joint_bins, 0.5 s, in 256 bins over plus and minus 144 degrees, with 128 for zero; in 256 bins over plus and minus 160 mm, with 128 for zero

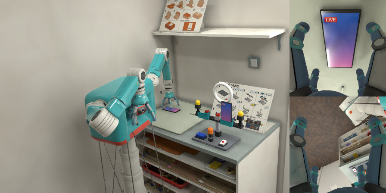R joints 87 62 -37 128 123 -112 4, 285 -209 388, 0 0 -100, 0 100 0, 126, tips 0 -73 123, 72 0 123, 0 72 123, -72 0 123. L joints 41 122 -138 95 10 25 12, -56 696 46, 2 -2 -100, -56 83 -3, 124, tips 0 69 123, 69 0 123, 0 -69 123, -69 0 123. Torso joints 501. Base. Camera 1040 -1264 961, -53 78 -34, 84 53 -11

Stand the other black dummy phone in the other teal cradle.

128 128 128 128 128 128 128 255 128 128 128 128 128 128 128 128 128 128 128 128 129 125 126 126 133 127 124 252 128 128 128 128 128 128 128 128 128 128 128 128 128 128 128 128
